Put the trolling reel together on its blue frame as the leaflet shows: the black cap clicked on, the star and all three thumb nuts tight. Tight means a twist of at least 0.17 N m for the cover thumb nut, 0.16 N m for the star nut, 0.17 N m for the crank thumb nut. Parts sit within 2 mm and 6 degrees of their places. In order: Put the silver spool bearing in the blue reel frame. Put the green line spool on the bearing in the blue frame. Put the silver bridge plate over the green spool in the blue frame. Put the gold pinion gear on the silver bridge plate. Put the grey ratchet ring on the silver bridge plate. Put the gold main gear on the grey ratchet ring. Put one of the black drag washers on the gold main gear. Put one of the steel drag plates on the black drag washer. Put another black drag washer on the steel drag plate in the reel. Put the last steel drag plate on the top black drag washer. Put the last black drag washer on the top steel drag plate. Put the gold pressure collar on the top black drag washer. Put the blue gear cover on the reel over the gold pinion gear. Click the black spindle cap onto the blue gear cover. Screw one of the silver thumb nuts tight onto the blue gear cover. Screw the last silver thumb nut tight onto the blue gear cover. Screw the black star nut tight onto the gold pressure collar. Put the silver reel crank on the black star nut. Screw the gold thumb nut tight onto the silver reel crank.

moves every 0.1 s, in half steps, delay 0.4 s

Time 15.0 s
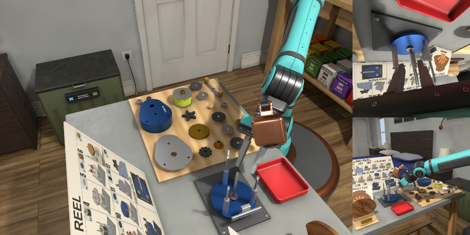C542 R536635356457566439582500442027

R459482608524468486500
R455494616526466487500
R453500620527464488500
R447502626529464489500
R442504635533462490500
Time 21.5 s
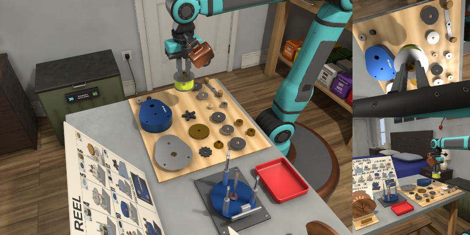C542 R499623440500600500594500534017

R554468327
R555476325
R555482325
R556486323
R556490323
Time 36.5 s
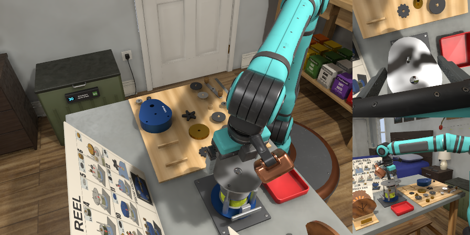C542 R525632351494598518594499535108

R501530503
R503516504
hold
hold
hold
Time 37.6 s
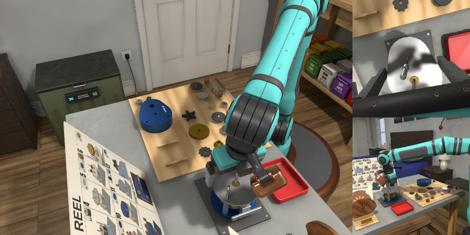C542 R526644351494598518594500535108

hold
R498496508
R496492516
R494468519
R496440520
R499406515
R503386515
R516388534498500499500
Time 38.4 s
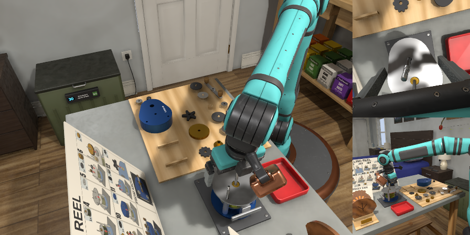C542 R525643352494598518594499535110

R532404563495502497460
R553436599493502496460
R567466623490500497460
R575492639490500497460
R577508642489500496469
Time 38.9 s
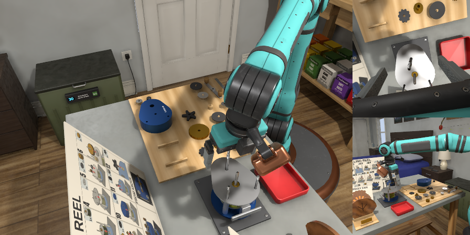C542 R526626356494598517594499535110

R577524642489500496500
R576542637489500496500
R570566627489500496500
R562588611489500496500
R549604586490500497500
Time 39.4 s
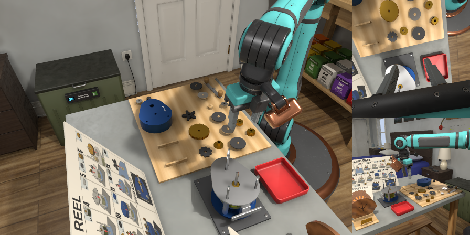C542 R538621380497599510594500535039

R536610563492500498500
R523604538494500499500
R514588521495500497500
R506560510496500498500
hold
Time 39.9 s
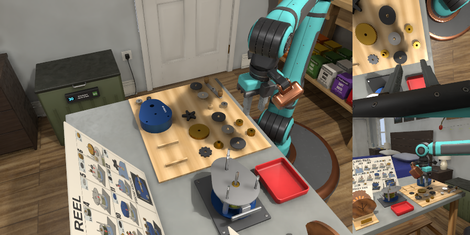C542 R550636403499600502594500535039

hold
hold
hold
hold
hold
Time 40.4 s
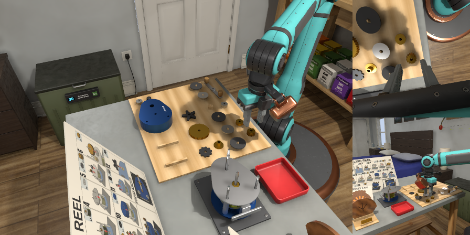C542 R552650407500600500594500535039

hold
R503498499
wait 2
R501516498
R501534498
R501548498
R503550499
R502544501
R502534501
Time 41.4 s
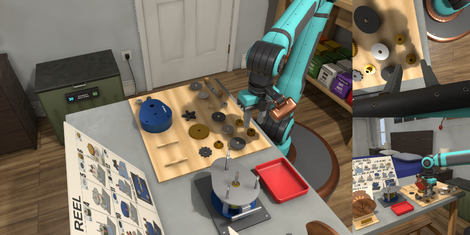C542 R552652406500600500594500535039

hold
R502510501
hold
hold
hold
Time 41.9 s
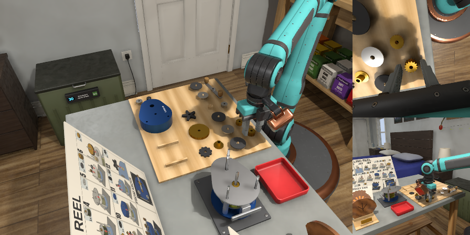C542 R552661406500600500594500535039

R500498500502500501477
hold
hold
hold
hold
R502498501499500502491
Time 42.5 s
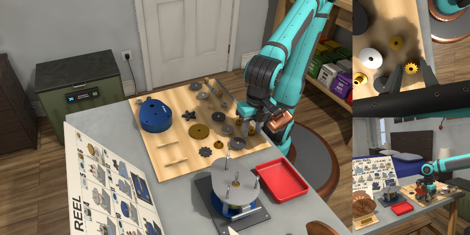C542 R552661406500600500594500535024

hold
hold
hold
R503482499
R503466499
R502446501
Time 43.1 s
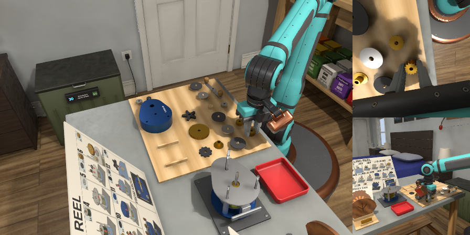C542 R552661406499600500594501535023

R502438501
R500450500
hold
hold
hold
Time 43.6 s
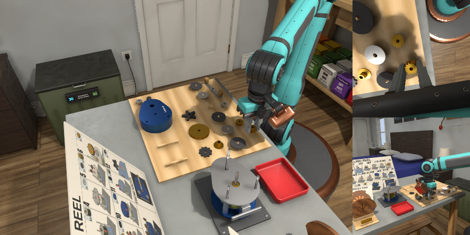C542 R552655406499600500594501535023

hold
R502498501
R502494501
R501470498
R499440493
R494410478498500499500
R485392460
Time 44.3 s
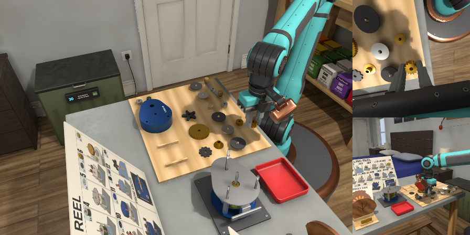C542 R552651406499600500594501535023

R474388431
R463392405501502498500
R453408381
R449428365
R445448354500502500500
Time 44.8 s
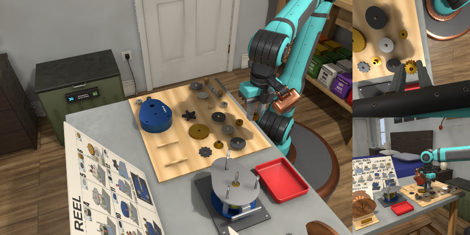C542 R551637403500600499594501535023

R443462350
R442474348497502501500
R442486348
R445500358
R451516373
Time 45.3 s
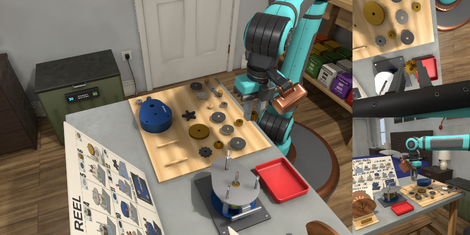C542 R541622378500600500594500534023

R463534405498502499500
R475546436
R488538468
hold
R499506497
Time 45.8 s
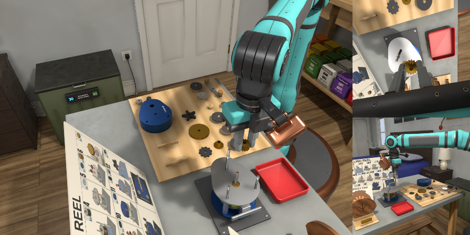C542 R531621350500600500594500533023

hold
hold
hold
hold
hold
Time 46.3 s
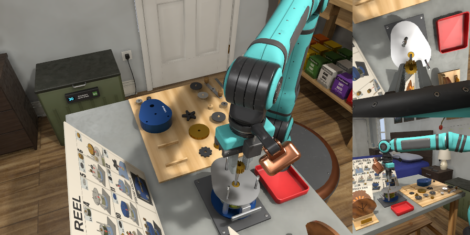C542 R528627344501600499595500532023

hold
R500496504
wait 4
R503502504
R503508504
R503514504501500503500
R501518503
R501522503
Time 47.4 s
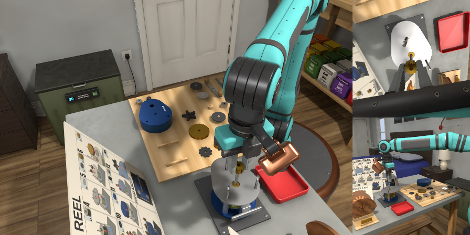C542 R528627344501600499595500532023

R501528503
R503542504
R503552504
R501552503
R501544503
